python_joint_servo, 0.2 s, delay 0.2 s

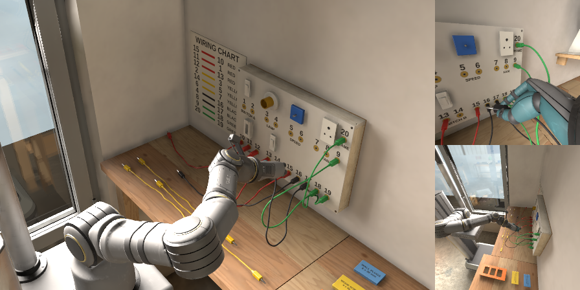R joints 78 68 90 126 -133 50 139, 561 -18 225, 57 46 -68, 67 -74 6, 1, tips 13 29 105, 15 47 106, 5 38 52. Torso joints 575. Base. Camera -183 -690 993, 52 64 -57, 78 -63 0
arm.servo_j([1.369, 1.189, 1.574, 2.206, -2.318, 0.876, 2.422])
arm.gripper.move(0.001)
arm.move_thumb(0.013, 0.029, 0.105)
arm.move_index(0.015, 0.047, 0.106)
arm.move_middle(0.005, 0.038, 0.052)
torso.move(0.575)
base.move(0.000, 0.000, 0.000)

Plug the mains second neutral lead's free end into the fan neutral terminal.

arm.servo_j([1.207, 1.142, 1.590, 2.083, -2.282, 1.264, 2.701])
arm.gripper.move(0.000)
arm.move_thumb(0.016, 0.050, 0.096)
arm.move_index(0.018, 0.024, 0.096)
arm.move_middle(0.005, 0.038, 0.053)
